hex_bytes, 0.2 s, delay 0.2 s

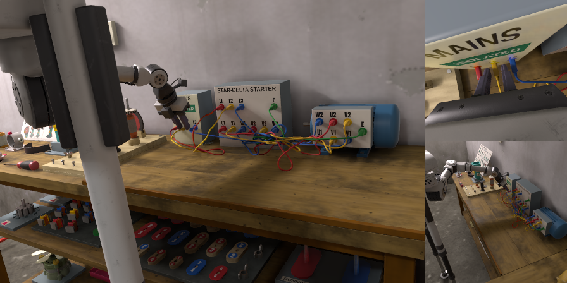R -135 266 1240, 26 86 44, 86 1 -51, 24. Base. Camera 343, -3 26 96, 99 11 0

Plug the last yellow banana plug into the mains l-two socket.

77E801618800800800C947FC801801
